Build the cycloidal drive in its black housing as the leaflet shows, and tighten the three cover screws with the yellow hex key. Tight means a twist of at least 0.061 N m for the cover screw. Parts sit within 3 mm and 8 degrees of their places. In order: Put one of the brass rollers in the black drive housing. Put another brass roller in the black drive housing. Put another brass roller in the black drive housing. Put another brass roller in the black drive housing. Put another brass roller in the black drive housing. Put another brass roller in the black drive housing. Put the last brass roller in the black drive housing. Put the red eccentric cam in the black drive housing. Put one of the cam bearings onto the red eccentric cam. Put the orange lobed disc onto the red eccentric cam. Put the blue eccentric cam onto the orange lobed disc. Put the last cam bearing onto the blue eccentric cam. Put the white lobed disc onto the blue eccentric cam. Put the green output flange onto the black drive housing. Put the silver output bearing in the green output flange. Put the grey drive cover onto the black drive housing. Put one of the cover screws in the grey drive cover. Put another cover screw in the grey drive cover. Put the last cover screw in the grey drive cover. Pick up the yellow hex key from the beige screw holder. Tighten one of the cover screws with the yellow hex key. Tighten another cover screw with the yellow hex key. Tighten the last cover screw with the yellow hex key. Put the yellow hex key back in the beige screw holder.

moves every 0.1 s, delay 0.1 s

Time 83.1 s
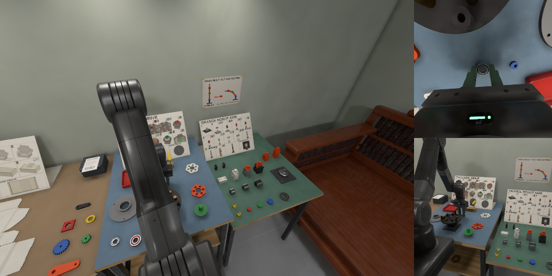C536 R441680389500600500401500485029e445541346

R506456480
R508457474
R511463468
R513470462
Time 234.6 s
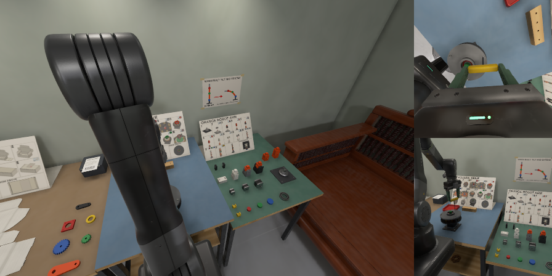C536 R446638369500600501516500599071e465515304

R500500499500532500500
hold
hold
hold
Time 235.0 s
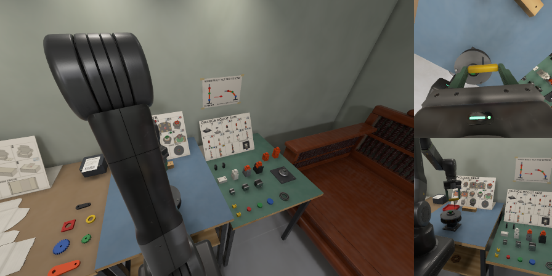C536 R446638369500600501552499585071e465515304

R500497500500478500500
R500495500500455500500
R501496499500446500500
R501498499500445500500
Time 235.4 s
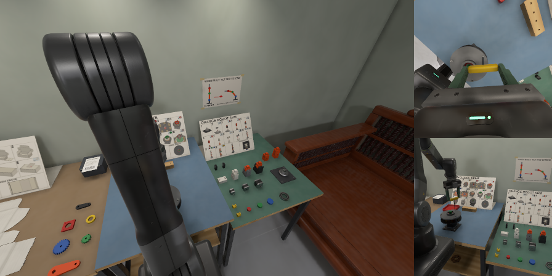C536 R446637369500600501512499599071e466515304

R500499499500445500500
R500500500500446500500
R500500500500446499500
R500500500500445499500
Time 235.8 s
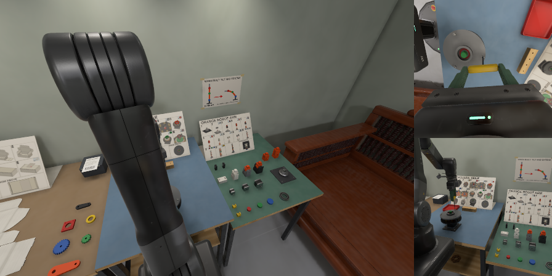C536 R446637369499600501436499577071e466515303

R500499499500445500500
R501499499500446500500
R501499499500446499500
R501500499500445499500
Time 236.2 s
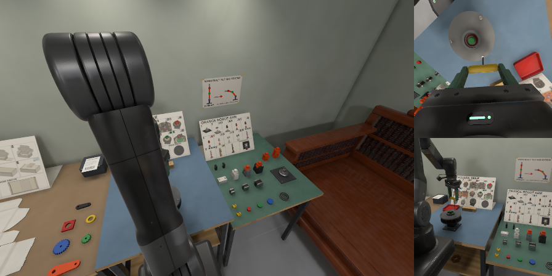C536 R446636369500600501400500505071e466515303

R500500500500445500500
R500500500500445500500
R500499500500445500500
R500499499500445500500
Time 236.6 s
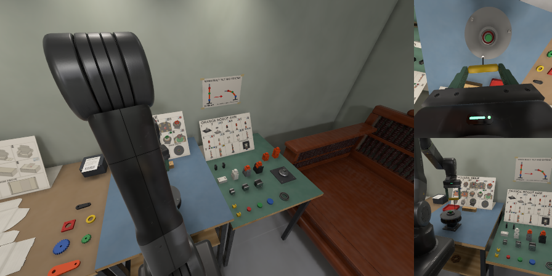C536 R446637369500600500429500430071e466515304

R501500499500445500500
R501500499501446499500
R500500500501446499500
R500499499500445500500
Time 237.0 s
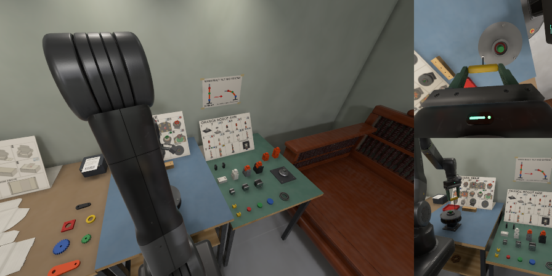C536 R446637369500600501502501400071e466515304

R501499500500445500500
R501499500500445500500
R500500499500445500500
R500500499500445500500
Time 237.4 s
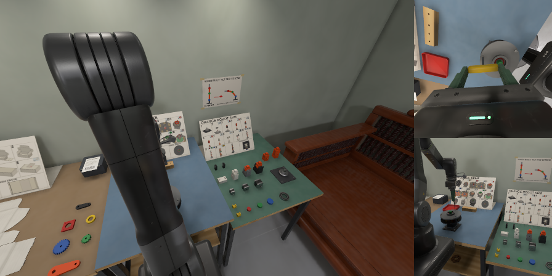C536 R446636369500600500575500434071e466515304

R500500500500446500500
R501499500500449500500
R501499499500468500500
R500499499501489500500
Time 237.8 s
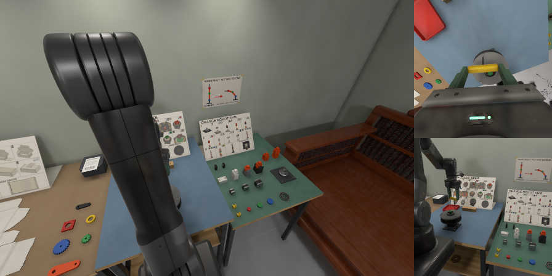C536 R446636369500600500600500504071e466515304

hold
R500500500500500500500
hold
hold
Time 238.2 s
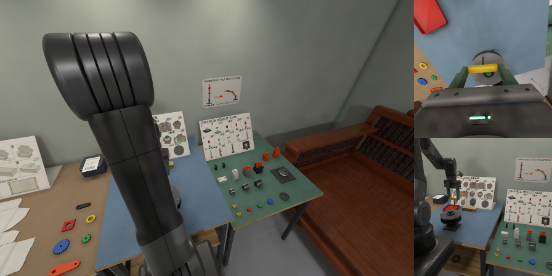C536 R446637369500600501600500508071e466515304

R501500499
R501501498
R501503498
R500504499500503500500
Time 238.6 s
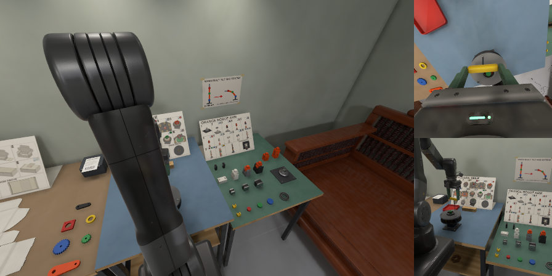C536 R446637369500600501600500507071e466515304

R500503499500522500500
R500501499499543500500
R500501499499553501500
R500501499500555501500
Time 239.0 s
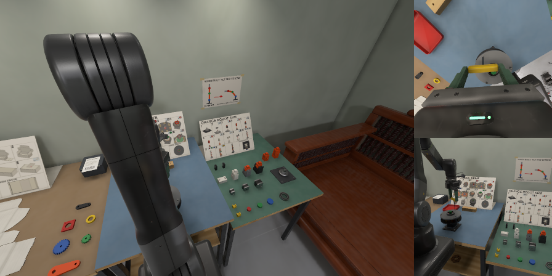C536 R446638369500600501594500466071e465515304

R500501499500555500500
R500501500499555500500
R500501500499555501500
R500500499500555501500
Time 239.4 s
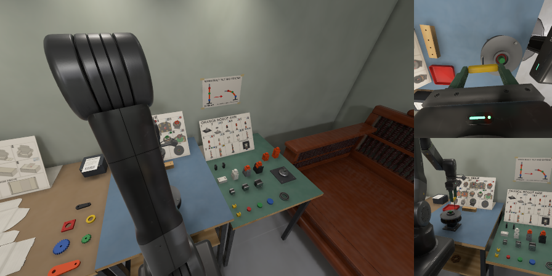C536 R446638369500600500539500408071e465515304

R500500499500555500500
R500500500500555500500
R500500500499555501500
R500500500500555501500
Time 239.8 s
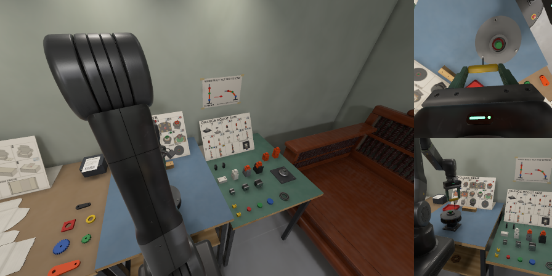C536 R446638369500600501459501409071e465515304

R500500499500555500500
R500500499500555500500
R500500499500555501500
R500500500500554501500
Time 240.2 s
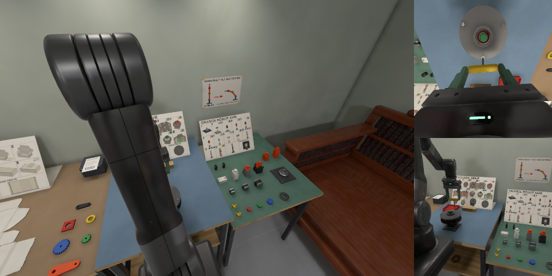C536 R446638369500600501405501468071e465515304

R500500500500554501500
R500500500500555501500
R500500499500555501500
R500500499500555500500
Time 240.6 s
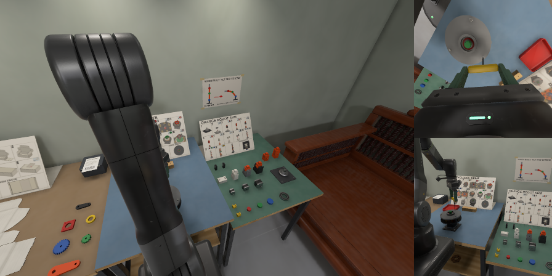C536 R446638369500600500412500548071e465515305

R500500499500555500500
R500500499500555501500
R501500499500554501500
R501500499500554501500
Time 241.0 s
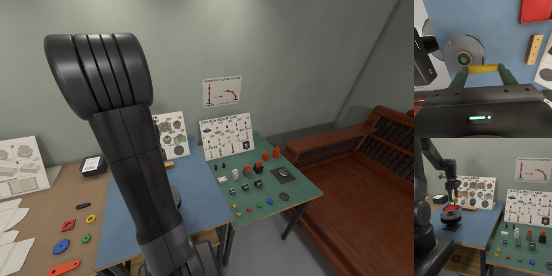C536 R446638369500600501475499597071e465515304

R500500499500555500500
R500500499500551500500
R500500499500532500500
hold
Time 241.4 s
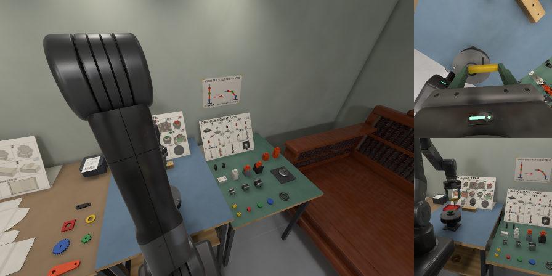C536 R446638369500600501548499588071e465515304

R500500500499502500500
hold
hold
R501497499501477500500
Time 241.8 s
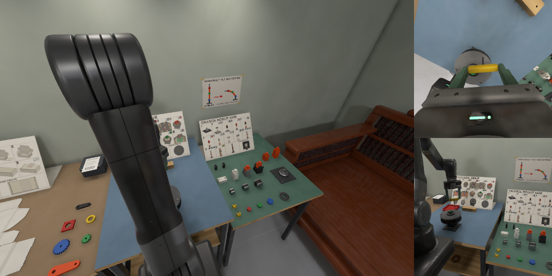C536 R446638369500600500552500585071e465515305

R501495499500454500500
R500495499500446500500
R500498500500446500500
R500500499500446500500
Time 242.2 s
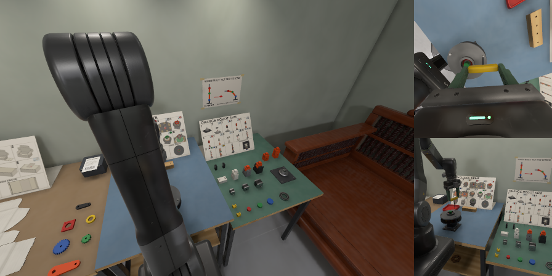C536 R446637369500600501491499600071e466515304

R501500499500445500500
R501500499500445500500
R501499500500446500500
R500499500500446499500
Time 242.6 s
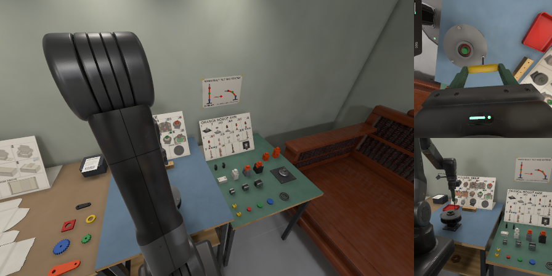C536 R446637369500600501421499561071e466515303

R500500499500445499500
R500500499500445500500
R500500499500445500500
R500499500500445500500
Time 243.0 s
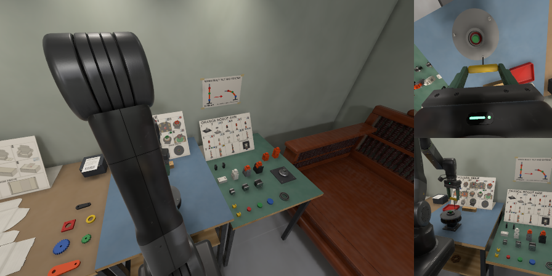C536 R446637369500600500401500484071e466515304

R500499500500445500500
R501500499500446500500
R501500499501446499500
R501499499501445499500
